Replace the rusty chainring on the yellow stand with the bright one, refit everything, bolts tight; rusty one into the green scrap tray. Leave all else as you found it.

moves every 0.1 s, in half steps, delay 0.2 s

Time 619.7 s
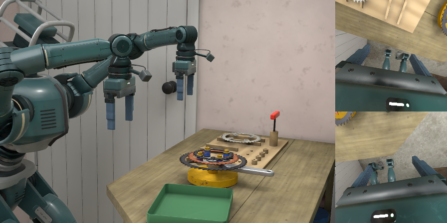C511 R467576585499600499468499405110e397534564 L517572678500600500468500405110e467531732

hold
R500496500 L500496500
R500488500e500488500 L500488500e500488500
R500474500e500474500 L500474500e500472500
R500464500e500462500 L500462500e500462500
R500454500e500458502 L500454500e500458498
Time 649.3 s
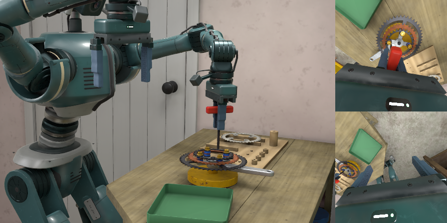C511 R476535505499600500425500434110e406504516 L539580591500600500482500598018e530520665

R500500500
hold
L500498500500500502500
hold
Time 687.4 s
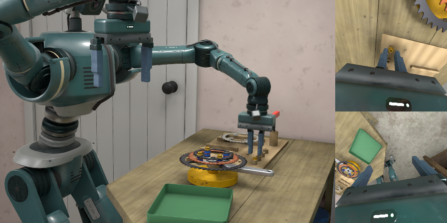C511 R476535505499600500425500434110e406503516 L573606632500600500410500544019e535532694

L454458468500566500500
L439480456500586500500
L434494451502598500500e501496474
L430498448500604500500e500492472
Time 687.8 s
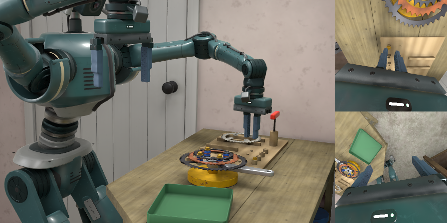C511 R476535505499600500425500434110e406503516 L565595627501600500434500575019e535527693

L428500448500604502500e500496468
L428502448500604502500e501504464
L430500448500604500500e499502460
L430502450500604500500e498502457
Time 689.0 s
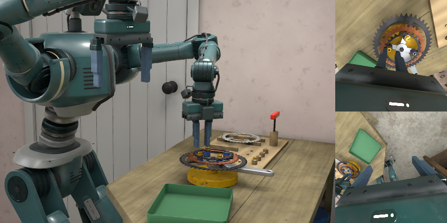C511 R476535505499600500425500434110e406503516 L526595598501600501595499530022e533528671

hold
hold
L500508498500500502497
L500516498
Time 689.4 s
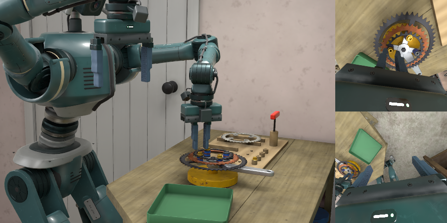C511 R476535505499600500425500434110e406503516 L526596598501600500596499529022e533529671

L500518500
L500516500
L500510500
hold
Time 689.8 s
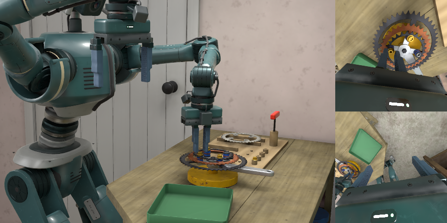C511 R476535505499600500425500434110e406503516 L526599597500600500596500528019e533530671

hold
L500500500500500500481
hold
hold
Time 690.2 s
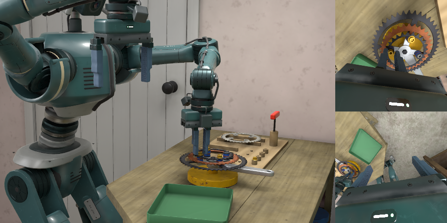C511 R476535505499600500425500434110e406503516 L526600597500600500596500529019e533531671

hold
L502500500500490498500
L502500500500474498500
L502500500500450500500
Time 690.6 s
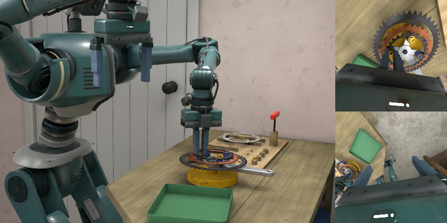C511 R476535505499600500425500434110e406503516 L526600597500600500595500531012e533531670

L502500500500422500500e498490498
L502500500502404500500
L502500500502396500500
L502500500500392500500e498488498
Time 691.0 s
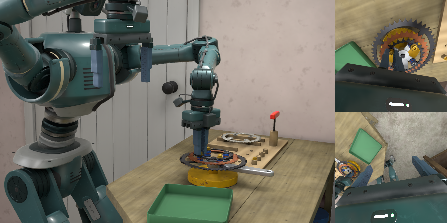C511 R476535505499600500425500434110e406503516 L526600597500600500566500575012e533530670

L502500500500392498500
L502500500500392498500
L502500500500392500500e498490500
L502500500500392500500
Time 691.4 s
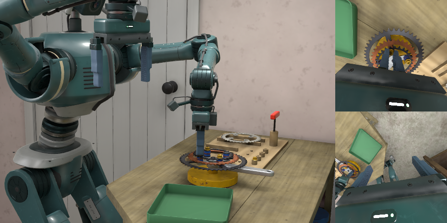C511 R476535505500600500425500434110e406503516 L526600597500600500490500600012e533528670

L502500500502392500500
L502500500502392500500e497486496
L502500500500392500500
L502500500500392500500
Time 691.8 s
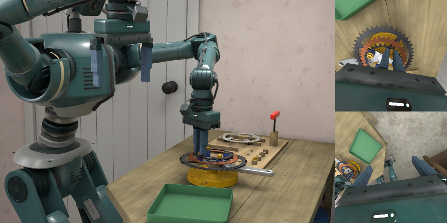C511 R476535505499600500425500434110e406503516 L526600597500600500421500561012e532526669

L502500500502392500500e495484493
L502500500502394500500
L502500500500394500500
L502500500500392500500e496486497
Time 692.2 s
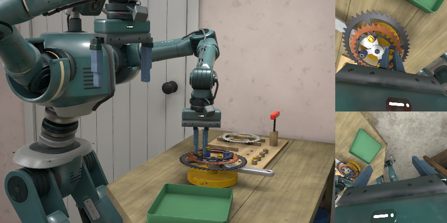C511 R476535505499600500425500434110e406503516 L526600597500600500401500484012e532523669

L502500500500392498500
L502500500500392498500
L502500500500392500500e493482493
L502500500502392500500
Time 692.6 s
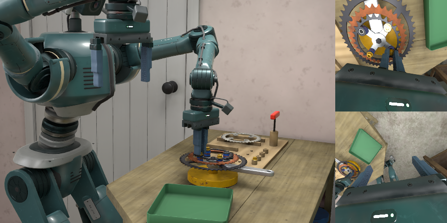C511 R476535505499600500425500434110e406503516 L526600597500600500444500417012e531521668

L502500500502392500500
L502500500500392498500e493480493
L502500500500392498500
L502500502500394498500e489478490
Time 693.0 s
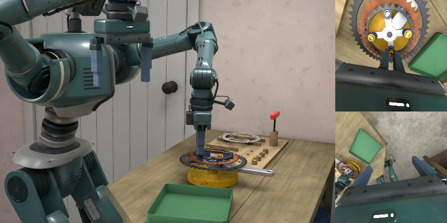C511 R476535505499600500425500434110e406503516 L526600597500600500512500401012e530518667

L502500502500396500500
L502500502502412500500
L502500502502438500500e491484491
L502500502502464500510
